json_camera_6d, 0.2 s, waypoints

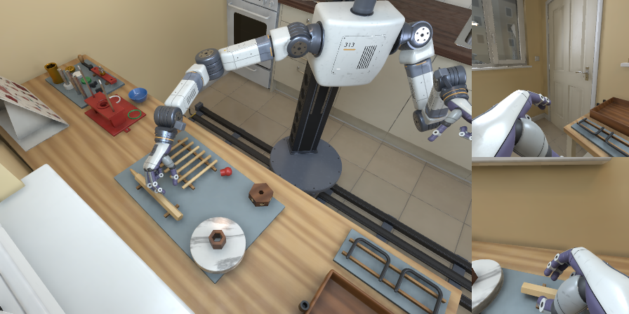R -217 93 868, 34 89 31, -73 46 -51, 34, tips 15 22 124, 24 71 125, 6 71 125, -10 40 66, -21 39 59. L 634 -39 789, -40 91 13, -50 -33 80, 96, tips 15 12 123, 23 -106 124, 6 -106 125, -10 -40 66, -21 -39 60. Base. Camera 850, 0 -62 -78
{"right": {"position": [-0.217, 0.093, 0.868], "rotation": [0.590, 0.053, -0.806, -0.732, 0.457, -0.505], "gripper": 0.034, "thumb": [0.015, 0.022, 0.124], "index": [0.024, 0.071, 0.125], "middle": [0.006, 0.071, 0.125], "ring": [-0.010, 0.040, 0.066], "little": [-0.021, 0.039, 0.059]}, "left": {"position": [0.634, -0.039, 0.789], "rotation": [-0.771, -0.256, -0.584, -0.497, -0.332, 0.802], "gripper": 0.096, "thumb": [0.015, 0.012, 0.123], "index": [0.023, -0.106, 0.124], "middle": [0.006, -0.106, 0.125], "ring": [-0.010, -0.040, 0.066], "little": [-0.021, -0.039, 0.060]}, "base": [0.000, 0.000, 0.000]}

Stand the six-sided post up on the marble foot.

{"right": {"position": [-0.236, 0.086, 0.888], "rotation": [0.671, 0.120, -0.731, -0.715, 0.367, -0.595], "gripper": 0.034, "thumb": [0.015, 0.022, 0.124], "index": [0.024, 0.071, 0.125], "middle": [0.006, 0.071, 0.125], "ring": [-0.010, 0.041, 0.066], "little": [-0.021, 0.039, 0.059]}, "left": {"position": [0.634, -0.039, 0.789], "rotation": [-0.771, -0.255, -0.584, -0.497, -0.332, 0.802], "gripper": 0.096, "thumb": [0.015, 0.012, 0.123], "index": [0.023, -0.106, 0.124], "middle": [0.005, -0.106, 0.125], "ring": [-0.010, -0.040, 0.066], "little": [-0.021, -0.038, 0.060]}, "base": [0.000, 0.000, 0.000]}
